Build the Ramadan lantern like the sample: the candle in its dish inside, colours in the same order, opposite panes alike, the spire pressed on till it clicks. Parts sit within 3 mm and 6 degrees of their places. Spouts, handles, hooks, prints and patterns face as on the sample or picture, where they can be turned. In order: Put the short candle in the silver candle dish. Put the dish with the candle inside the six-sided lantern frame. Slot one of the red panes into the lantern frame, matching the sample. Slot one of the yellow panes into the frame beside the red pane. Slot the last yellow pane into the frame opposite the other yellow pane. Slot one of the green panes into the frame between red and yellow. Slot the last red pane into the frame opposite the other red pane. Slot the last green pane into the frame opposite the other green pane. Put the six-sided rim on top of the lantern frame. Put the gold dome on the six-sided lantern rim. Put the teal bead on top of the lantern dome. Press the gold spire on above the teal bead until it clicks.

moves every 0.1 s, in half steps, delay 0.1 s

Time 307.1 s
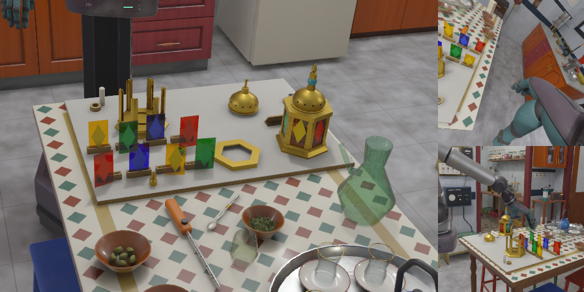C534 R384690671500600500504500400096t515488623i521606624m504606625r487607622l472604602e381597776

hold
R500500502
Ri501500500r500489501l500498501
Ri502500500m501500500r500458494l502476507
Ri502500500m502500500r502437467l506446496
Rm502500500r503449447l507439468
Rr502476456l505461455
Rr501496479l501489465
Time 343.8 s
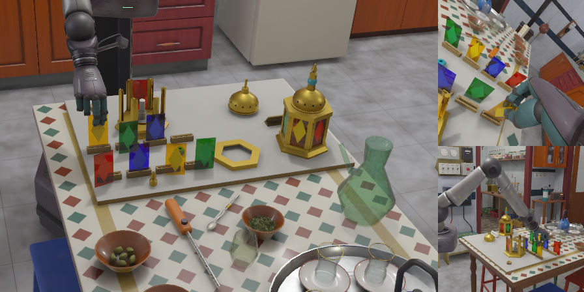C534 R436735620503599490533490406000t515539624i524552625m506553625r490540559l479540554e402621705

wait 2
Rr500501499l500501499
hold
R500498502
R501488504502504500500r499501499
R506470509502514498500
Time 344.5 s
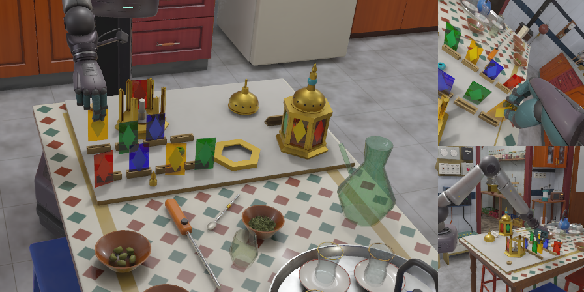C534 R436732620503599490533490406000t515539624i524552625m506553625r490542557l478541551e402619707

R513444517504524499500
R518422524507536497500
R524408532509544498500
R529404537509548496500
R536406542511548496500
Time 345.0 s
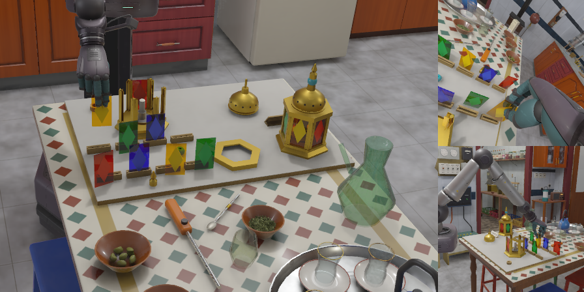C534 R439721623503600494515493401000t515539624i524552625m506553625r490542556l478541551e418609715

R539410549511548498500
R546420556510548500500
R552430566508548502500
R558446573505548503500
R561464580503548505500
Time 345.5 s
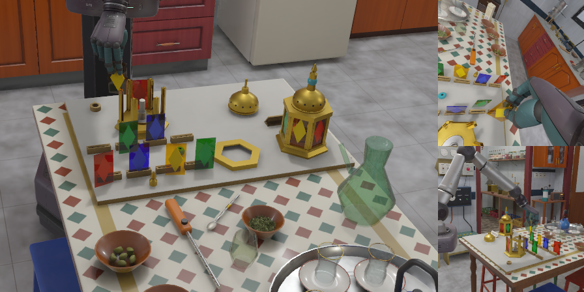C534 R448704634504600500480500402000t515539624i524552625m506553625r490542556l478541551e444601734

R565484583499550506500
R564502585494550509500
R565518583492548511500
R563530582490548510500
R556536573490544508500
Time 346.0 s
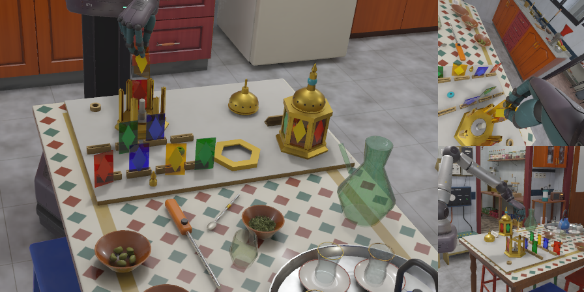C534 R461701651500600497447498415000t515539624i524552625m506553625r490542556l478541551e465604753

R547538561491538506500
R530534543493528505500
R516530524
R506520511500508500500t501513496i498493497m500495498r500501500
hold
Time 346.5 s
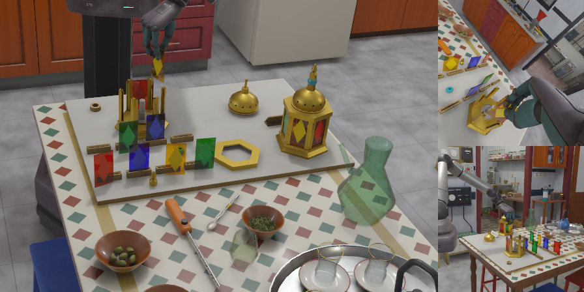C534 R470708662494599492428490431000t515539624i524552625m506553625r490542556l478541551e480614763

R500504502
hold
R498500502
hold
hold
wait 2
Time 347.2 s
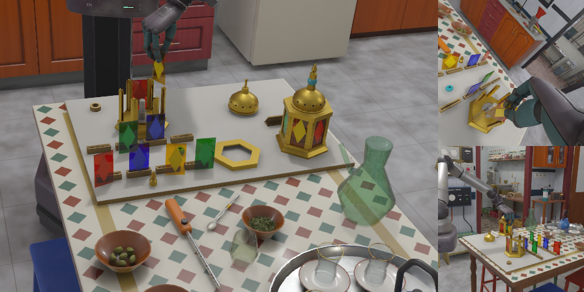C534 R471710662495600492427491432000t514539624i523552625m506553625r490543556l478541551e481615762

R496498501
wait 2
R498498502500504502500
R500500502501508504500
hold
R500502502
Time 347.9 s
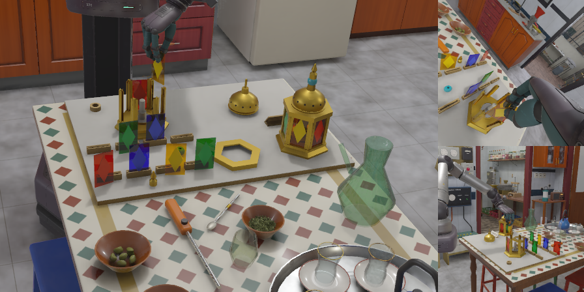C534 R470710662493600493426490434000t514539624i523552625m506553625r490543556l478541551e481616762

R498506502
R498510502
R498512502
R498510502
R497506504
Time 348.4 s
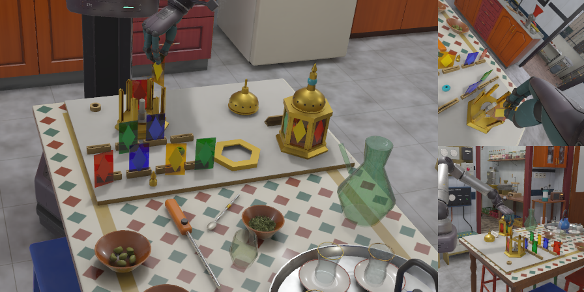C534 R470711662492599493425490435000t514539624i523552625m506553625r490543556l478541551e483617761

hold
R498500502
hold
hold
hold
R498516502
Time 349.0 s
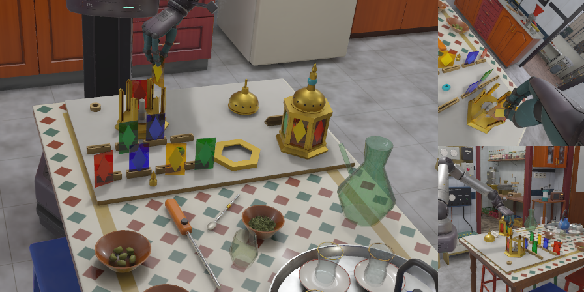C534 R470713662492599493425490435000t514539624i523552625m506553625r490543556l478541551e483618761

R498534502
R498560502
R500574502
R499582504
R498576502500500500500
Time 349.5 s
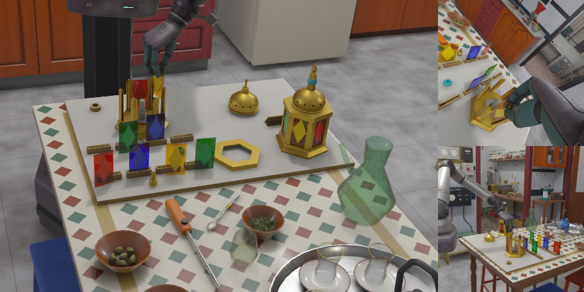C534 R470723662492599493425490435000t514539624i523552625m506553625r490543556l478541551e487622759

R498562502
R498544502t501510497i499495498m500495498
R498528502t500503499i500498499m500498499
R498516502t500499500i500501500m500501500
Rt500497500i500503500m500503500
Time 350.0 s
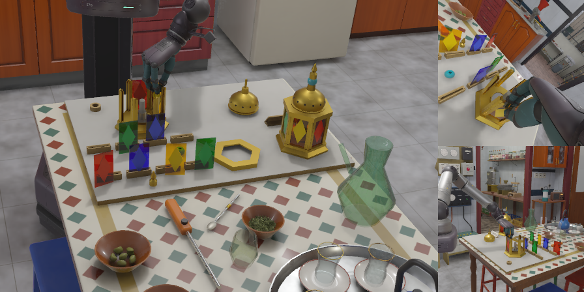C534 R470734662492599493425490435000t514538624i524552625m506553626r490543556l478541551e492630756

Rt500495500i500505500m500505500
Rt500492500i500509500m500509500r500498503l500499501
Rt501495500m500507500r500499503l501498506
Rm500504500r500498507
Rr500500504l500499503
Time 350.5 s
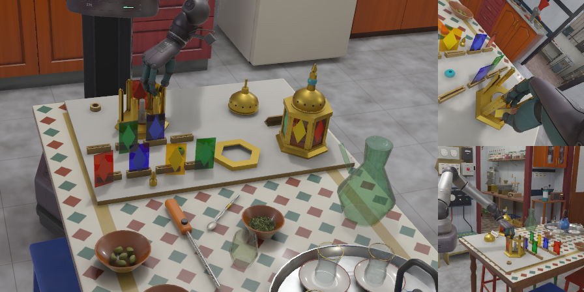C534 R470735662492599493425490435016t515531624i524562625m506562625r490542559l478540555e492631755

R498488502r500500504l500500502
R498470502r500500502l500500502e487478503
R498448502500498500500r500500502
R498432498500492500500r500500502l501500502
R501426486500484500500
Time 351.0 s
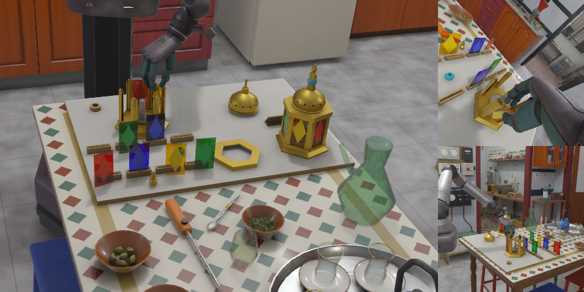C534 R470729662492599493425490434017t515531624i524562625m506563625r490541564l478539559e490628756

R506428469500476500500r500499501
R512434443500468500500
R518444420500462500500
R523454400500458500500
R525468391500456500500
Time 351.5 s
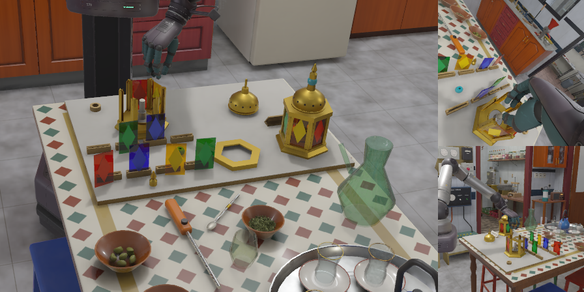C534 R473716652493599492440490420017t515531624i524562625m506563625r490540566l479539560e483619754

R525480387498456500500
R526492385498454498500
R526504385498454498500
R526514385498454498500
R525526389498454498500
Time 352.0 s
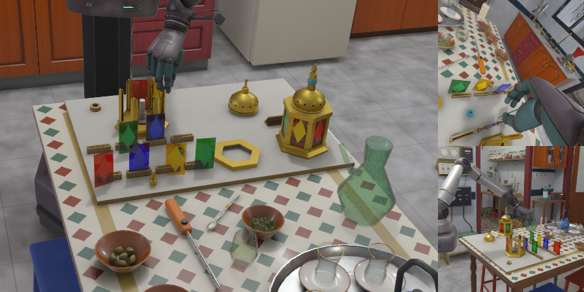C534 R479713627496600491469490405017t515531624i524562625m506563625r490540566l479539560e475618736

R524538393498456498500
R523550399498456498500
R521560406498458498500
R518560424498462498500
R511550445498470498500
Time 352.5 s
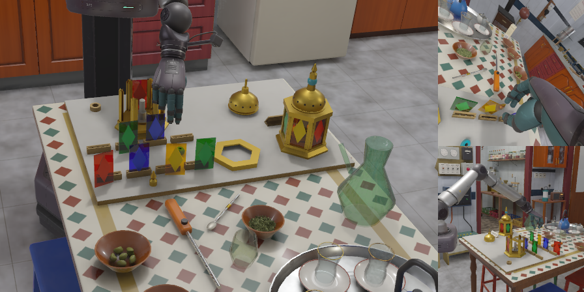C534 R485723605500600490501490400017t515531624i524562625m506563625r490540566l479539560e463627713

R507534467498480498500
hold
R501508496
hold
R500500502500500500500
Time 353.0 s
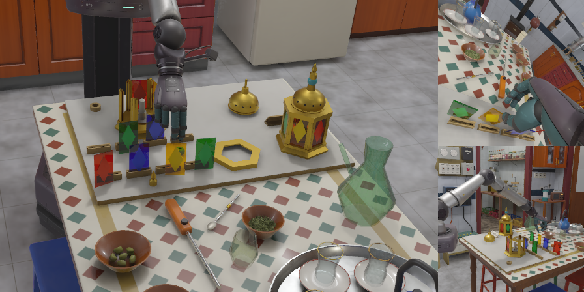C534 R486728599501599490512490401017t515531624i524562625m506563625r490540566l479539560e456634704

hold
hold
R497512504
R497526504
R497544504
R499550504
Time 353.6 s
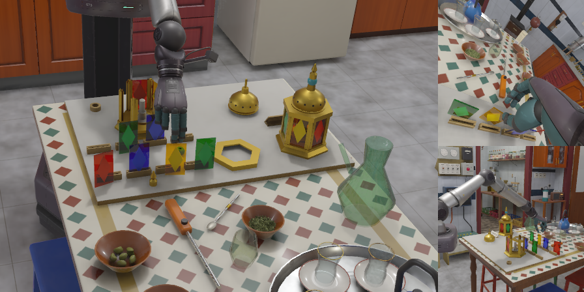C534 R486730599501599490512490401017t515531624i524562625m506563625r490540566l479539560e456635703

R499546504
R500536502t500505500i500495500m500495500
R498524502500500500500
R498516502t500505500i500495500m500494500
Rt500504500i500495500m500494500
